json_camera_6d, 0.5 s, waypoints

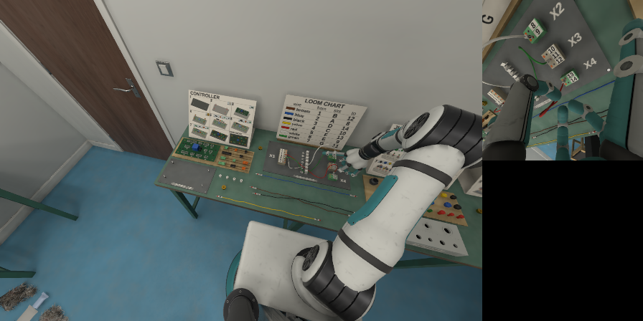R 531 36 920, -15 42 89, -29 85 -45, 18, tips 0 -17 133, 113 -37 129, 10 14 132, -10 14 132, -112 -37 129. Base. Camera 1761, 0 -55 -83
{"arm": {"position": [0.531, 0.036, 0.920], "rotation": [0.946, 0.324, 0.001, -0.290, 0.847, -0.446], "gripper": 0.018, "thumb": [0.000, -0.017, 0.133], "index": [0.113, -0.037, 0.129], "middle": [0.010, 0.014, 0.132], "ring": [-0.010, 0.014, 0.132], "little": [-0.112, -0.037, 0.129]}, "base": [0.000, 0.000, 0.000]}

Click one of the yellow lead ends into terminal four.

{"arm": {"position": [0.503, 0.002, 0.885], "rotation": [0.969, -0.208, 0.135, 0.248, 0.809, -0.533], "gripper": 0.018, "thumb": [0.000, -0.017, 0.133], "index": [0.113, -0.037, 0.129], "middle": [0.010, 0.013, 0.132], "ring": [-0.010, 0.014, 0.132], "little": [-0.112, -0.037, 0.129]}, "base": [0.000, 0.000, 0.000]}
